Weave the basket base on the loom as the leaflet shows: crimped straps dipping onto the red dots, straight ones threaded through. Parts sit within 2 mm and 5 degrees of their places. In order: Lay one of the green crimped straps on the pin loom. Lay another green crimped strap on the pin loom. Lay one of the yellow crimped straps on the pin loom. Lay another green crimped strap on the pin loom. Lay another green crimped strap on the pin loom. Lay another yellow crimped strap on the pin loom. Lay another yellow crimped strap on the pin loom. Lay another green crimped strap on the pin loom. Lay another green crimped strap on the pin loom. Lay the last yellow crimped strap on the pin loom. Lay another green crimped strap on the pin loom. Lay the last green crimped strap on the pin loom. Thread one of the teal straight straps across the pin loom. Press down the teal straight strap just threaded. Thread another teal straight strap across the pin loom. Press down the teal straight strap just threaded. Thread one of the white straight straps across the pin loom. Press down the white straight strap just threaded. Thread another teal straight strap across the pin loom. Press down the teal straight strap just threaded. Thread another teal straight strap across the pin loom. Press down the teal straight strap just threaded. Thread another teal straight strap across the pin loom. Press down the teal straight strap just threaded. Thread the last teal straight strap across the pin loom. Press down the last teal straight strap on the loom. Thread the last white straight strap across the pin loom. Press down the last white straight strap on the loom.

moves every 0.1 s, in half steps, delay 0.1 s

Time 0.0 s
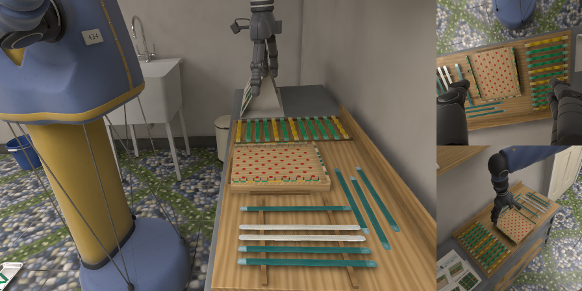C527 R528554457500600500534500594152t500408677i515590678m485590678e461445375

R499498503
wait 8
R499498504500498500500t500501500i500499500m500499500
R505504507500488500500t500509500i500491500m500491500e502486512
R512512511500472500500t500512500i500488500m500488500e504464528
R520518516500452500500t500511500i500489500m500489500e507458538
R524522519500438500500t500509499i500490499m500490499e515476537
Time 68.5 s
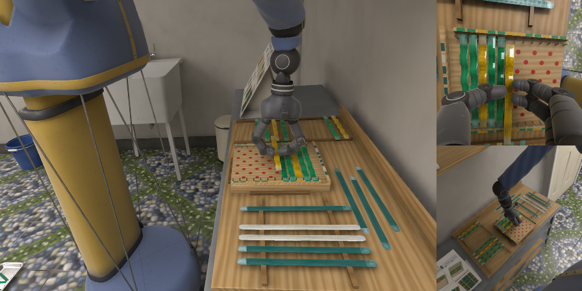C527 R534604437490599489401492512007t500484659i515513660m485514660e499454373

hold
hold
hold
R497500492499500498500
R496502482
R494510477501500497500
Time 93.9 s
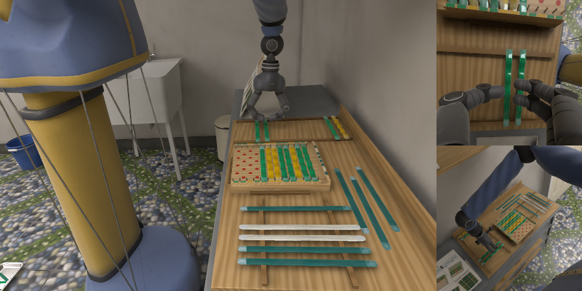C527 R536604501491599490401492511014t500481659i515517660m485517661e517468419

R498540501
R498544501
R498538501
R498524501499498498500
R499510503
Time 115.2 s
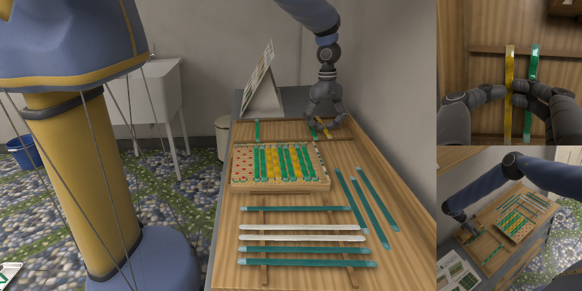C527 R587614496499599488401500511007t500484659i515513660m485514660e518478440

R475426483
R454430465
R430452446
R412478431
R404494425e481482390
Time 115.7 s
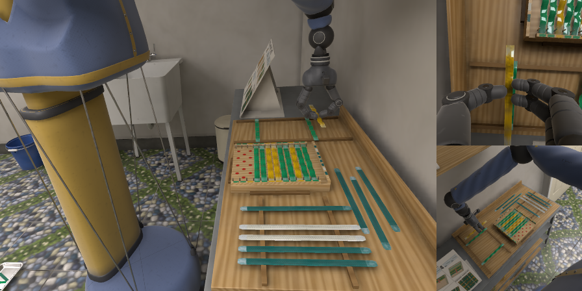C527 R576600487500599488401501511007t500484659i515513660m485514660e518466424

R402500426e477484398
R403500428e473488399
R404500430e470490402
R403500428
R405500429
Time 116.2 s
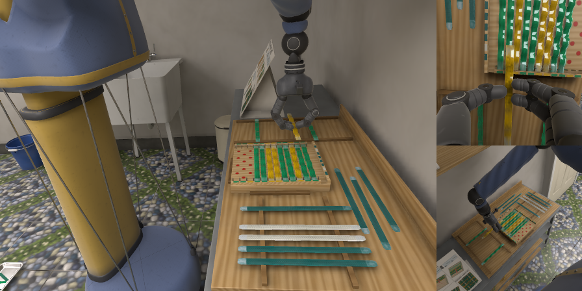C527 R552599467500599489401502510007t500484659i515513660m485514660e511461396

R405502429
R405502429
R405506427e457496418
R409510432499498503500e457502424
R418514442e459508432
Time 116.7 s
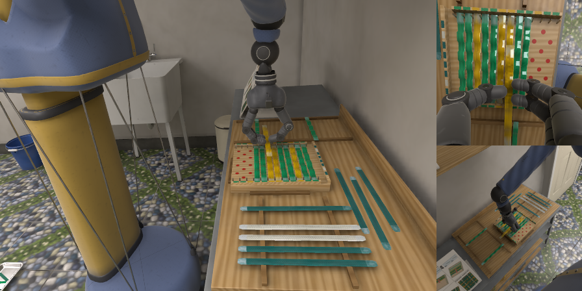C527 R527601448500599489401501510007t500484659i515513660m485514660e500459373

R438518456e470512451
R461516473e481510469
R479510488e488508483
R488506496e494508489
Re495502493
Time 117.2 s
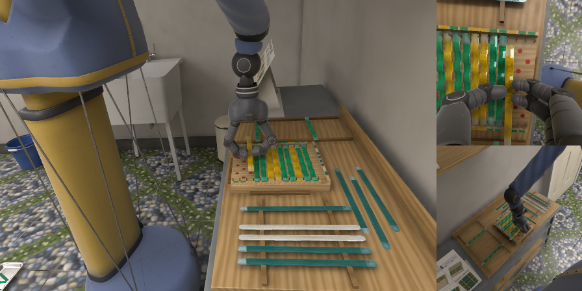C527 R515605439499599489400501509007t500484659i515513660m485514660e494461362

hold
hold
hold
hold
hold
hold
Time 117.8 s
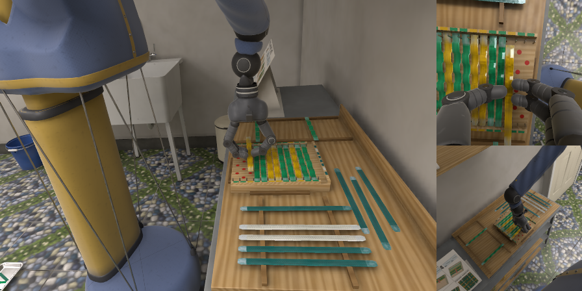C527 R515605439499599489400500510007t500484659i515513660m485514660e493461362

hold
R499498504
hold
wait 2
R499500492499502498500
R498504482499504496500
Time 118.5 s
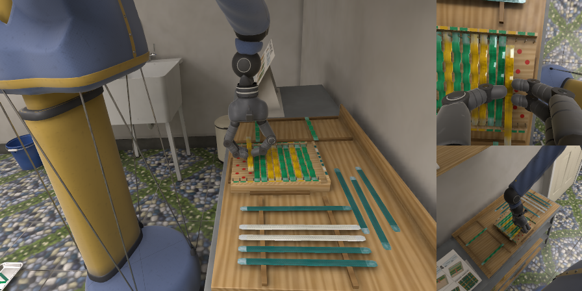C527 R515605439499599488400500510007t500484659i515513660m485514660e494461362

R496510476498504494500
R495516479498504494500
R499518490498504494500
R497514499
R499506503
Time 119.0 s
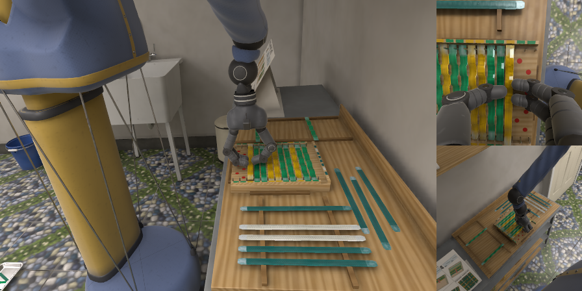C527 R515609434503599487401505513007t500484659i515513660m485515660e491464359

hold
R499498503
hold
Rt500504497i500497498m500497499
Rt500502499i500499499m500499500
Rt500499500i500501500m500501500
Rt500497500i500502500m500502500
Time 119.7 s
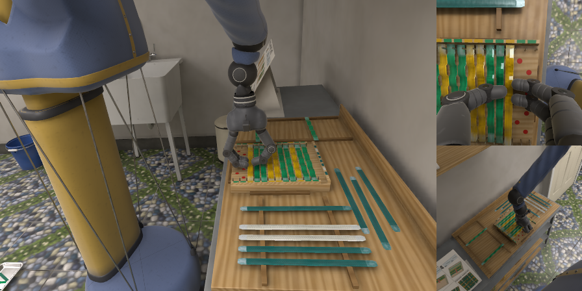C527 R515610434503599487401505513007t500484659i515513660m485515660e491465359

Rt500496500i500503500m500504500
Rt500497500i500504500m500502500
hold
hold
R499496503
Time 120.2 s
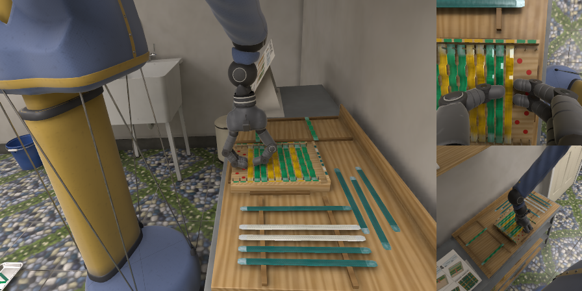C527 R515610434503599487401505513014t500481659i515517660m485517660e491465359

R502480506
R508462512e501474502
R529454534e517468526
R552456558e534472550
R570472575501500502500e544490567
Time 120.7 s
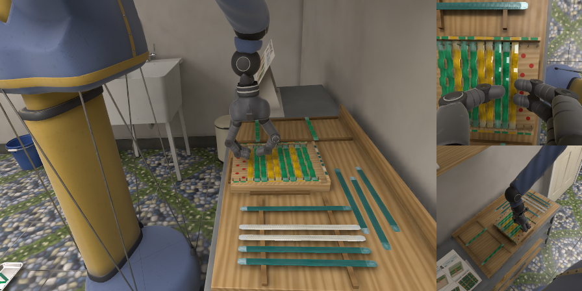C527 R519602438503599487401505513014t500481659i515518661m485517660e493460361

R583488586501498502500e548504578
R583498588501498502500e547514585
R583498587501498502500e545514586
R585492587e541512587
R583494587500498500500e539512588
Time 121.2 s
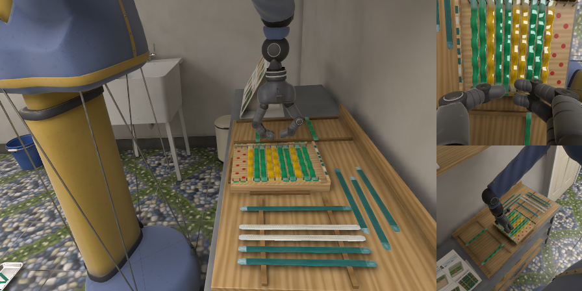C527 R541600460501599488401502512014t500481659i515518661m485517660e505460382

R579502587501498502500e535520589
R583496587e533512594
R581504586502498499500e528522598
R583504586502498499500
R576508579
